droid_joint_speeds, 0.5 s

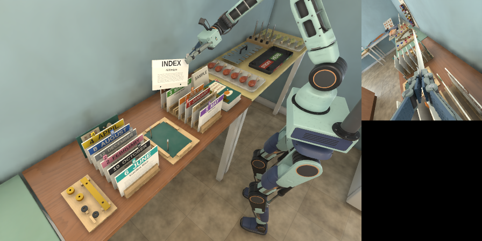R joints 19 35 -12 100 76 79 64, 591 -9 275, 41 81 -42, 79 -54 -27, 3. Torso joints 430. Base. Camera 317 851 744, 24 -68 -69, -94 -35 2

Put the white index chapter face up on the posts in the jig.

[-0.14, -0.10, 0.17, 0.55, 0.67, -0.16, 0.04, 1.00, 0.002, 0.000, 0.000, 0.000]
